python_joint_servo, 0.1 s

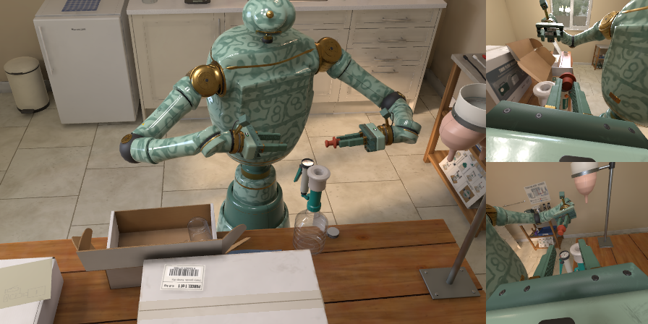R joints 39 63 -23 125 142 -58 -29, 398 -143 467, 16 97 -20, 99 -16 1, 44. L joints 53 41 -45 98 163 -86 -57, 412 78 408, -33 -94 -11, -92 34 -20, 19. Torso joints 389. Base. Camera 1347 -737 1285, -70 35 -63, 44 90 1
right.servo_j([0.680, 1.097, -0.402, 2.178, 2.470, -1.004, -0.502])
right.gripper.move(0.044)
left.servo_j([0.933, 0.723, -0.782, 1.710, 2.853, -1.500, -0.988])
left.gripper.move(0.019)
torso.move(0.389)
base.move(0.000, 0.000, 0.000)

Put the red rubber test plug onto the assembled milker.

right.servo_j([0.796, 1.090, -0.434, 2.140, 2.508, -1.079, -0.428])
left.servo_j([0.770, 0.595, -0.605, 1.746, 2.756, -1.346, -0.902])
left.gripper.move(0.018)
